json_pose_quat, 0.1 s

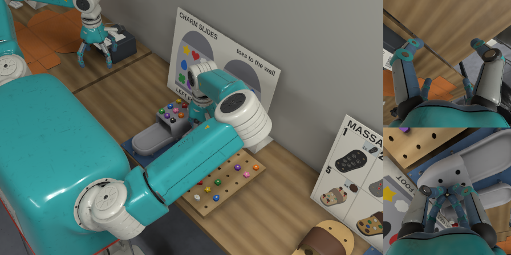R 437 -73 89, 0 0 -100, -36 93 0, 9, tips 0 -11 122, 11 0 122, 0 12 122, -13 0 122. L 345 350 157, 0 0 -100, 6 -100 0, 109, tips 0 61 123, 61 0 123, 0 -61 123, -61 0 123. Base. Camera -151 -773 1075, 42 54 -73, 78 -62 -1
{"right": {"position": [0.437, -0.073, 0.089], "rotation": [0.001, 0.182, -0.983, 0.000], "gripper": 0.009, "thumb": [0.000, -0.011, 0.122], "index": [0.011, 0.000, 0.122], "middle": [0.000, 0.012, 0.122], "ring": [-0.013, 0.000, 0.122]}, "left": {"position": [0.345, 0.350, 0.157], "rotation": [0.001, -1.000, -0.028, 0.002], "gripper": 0.109, "thumb": [0.000, 0.061, 0.123], "index": [0.061, 0.000, 0.123], "middle": [0.000, -0.061, 0.123], "ring": [-0.061, 0.000, 0.123]}, "base": [0.000, 0.000, 0.000]}

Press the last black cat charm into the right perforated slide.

{"right": {"position": [0.436, -0.073, 0.073], "rotation": [0.003, 0.183, -0.983, 0.001], "gripper": 0.000, "thumb": [0.000, 0.006, 0.111], "index": [-0.015, -0.001, 0.104], "middle": [-0.001, -0.014, 0.104], "ring": [0.013, -0.001, 0.104]}, "left": {"rotation": [0.001, -1.000, -0.028, 0.003], "gripper": 0.108}}
